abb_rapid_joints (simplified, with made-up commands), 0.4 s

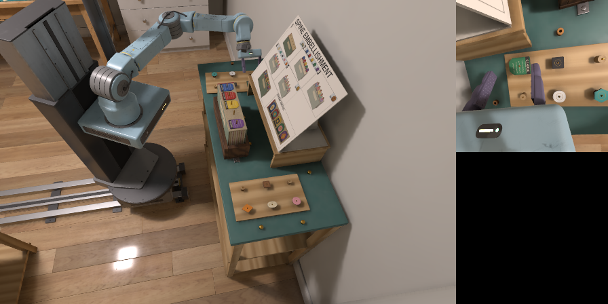R joints -84 85 -94 78 -103 -95 98, 518 356 896, 31 -57 -76, -88 -47 0, 64. Torso joints 458. Base. Camera 708 -609 1670, -14 54 -83, 95 30 4
MoveAbsJ [-83.8,84.8,-94.3,78.0,-103.1,-95.2,97.6], v10, fine, tool0;
g_MoveTo 63.9;
Set_torso [458.2];
Set_base [0.0,0.0,0.0];

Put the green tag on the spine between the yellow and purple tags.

MoveAbsJ [-81.9,86.2,-90.5,71.7,-102.2,-99.3,109.2], v150, fine, tool0;
